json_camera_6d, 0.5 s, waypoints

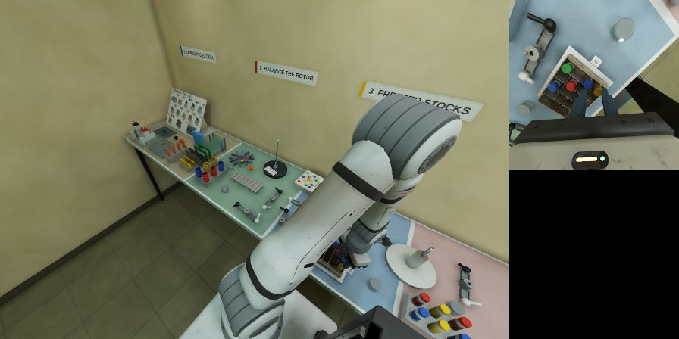R 328 334 695, 0 74 67, 11 67 -74, 27. Base. Camera 1580, 0 -74 -67
{"arm": {"position": [0.328, 0.334, 0.695], "rotation": [0.994, -0.072, 0.078, 0.106, 0.667, -0.737], "gripper": 0.027}, "base": [0.000, 0.000, 0.000]}

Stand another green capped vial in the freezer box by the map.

{"arm": {"position": [0.457, 0.219, 0.809], "rotation": [0.994, -0.070, 0.080, 0.106, 0.666, -0.738], "gripper": 0.027}, "base": [0.000, 0.000, 0.000]}
